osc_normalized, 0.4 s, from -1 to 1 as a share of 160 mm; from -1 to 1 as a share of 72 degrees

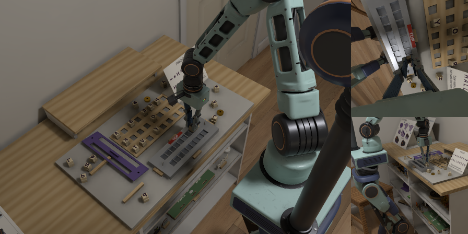R 402 -47 75, 0 1 -100, 100 0 0, 15. Base. Camera -126 626 1095, 44 -49 -76, -76 -65 -2

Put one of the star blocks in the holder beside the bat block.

[0.002, 0.001, -0.072, -0.005, -0.003, 0.000, 0.88, 0.000, 0.000, 0.000]
